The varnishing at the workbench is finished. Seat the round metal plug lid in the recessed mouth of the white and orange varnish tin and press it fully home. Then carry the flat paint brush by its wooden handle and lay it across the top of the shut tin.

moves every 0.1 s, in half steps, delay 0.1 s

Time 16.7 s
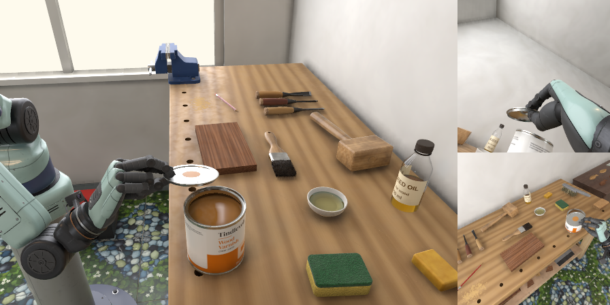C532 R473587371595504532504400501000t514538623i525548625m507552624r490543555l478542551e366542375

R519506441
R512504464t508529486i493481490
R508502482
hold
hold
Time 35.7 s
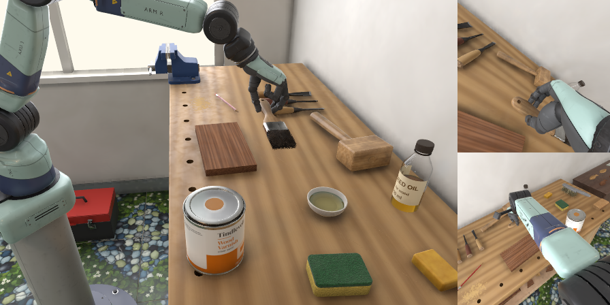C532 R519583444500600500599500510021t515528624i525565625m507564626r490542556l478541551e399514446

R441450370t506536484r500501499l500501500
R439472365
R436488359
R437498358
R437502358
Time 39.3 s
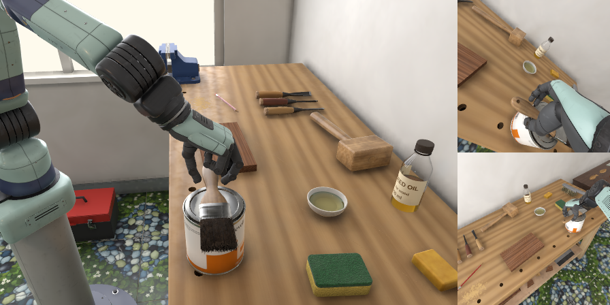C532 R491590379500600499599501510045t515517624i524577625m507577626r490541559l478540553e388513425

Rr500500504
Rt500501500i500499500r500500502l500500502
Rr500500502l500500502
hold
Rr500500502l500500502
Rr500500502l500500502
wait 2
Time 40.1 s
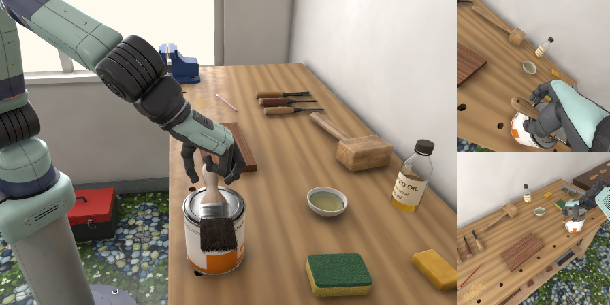C532 R491590379500600499599501510044t515517624i524576625m506577626r490541566l478539559e388513425

R500488500
R500472500
R497442501
R490416505
R470398515
R450394524
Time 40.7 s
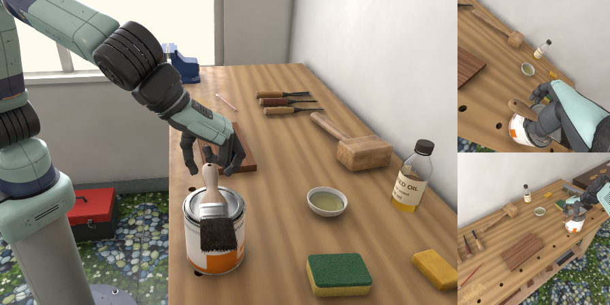C532 R490580380500600499599500510044t515517624i524576625m506577626r490541566l478539559e386512428

R430402534
R423416538
R430436534
R448454525
R468474515
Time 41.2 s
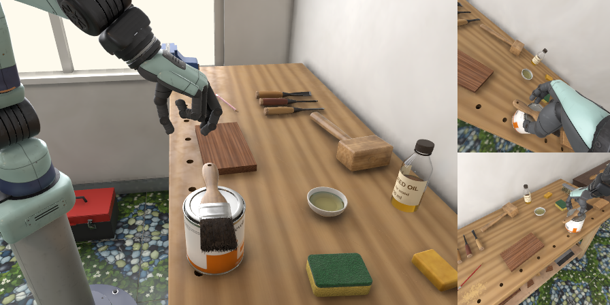C532 R477564386500600499599500510044t515517624i524576625m506577626r490541566l478539559e374507437

hold
hold
hold
hold
hold
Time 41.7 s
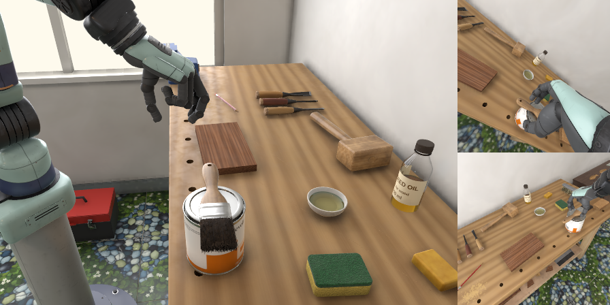C532 R475563387500600499599500510044t515517624i524576625m506577626r490541566l478539559e372506438

hold
hold
hold
hold
hold
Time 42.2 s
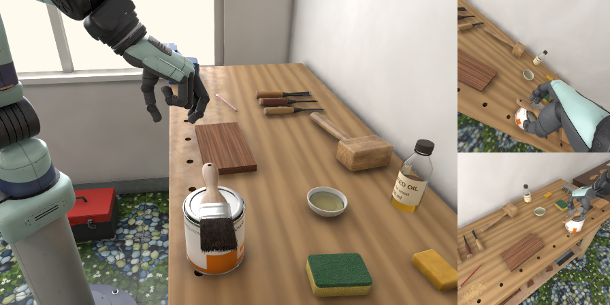C532 R475563387500600499599501510044t515517624i524576625m506577626r490541566l478539559e372506438

hold
hold
hold
hold
hold
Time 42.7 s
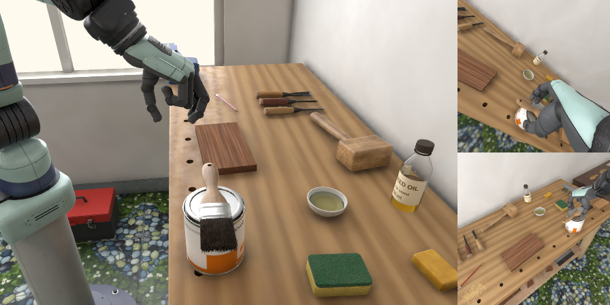C532 R475563387500600499599501510044t515517624i524576625m506577626r490541566l478539559e372506438

done
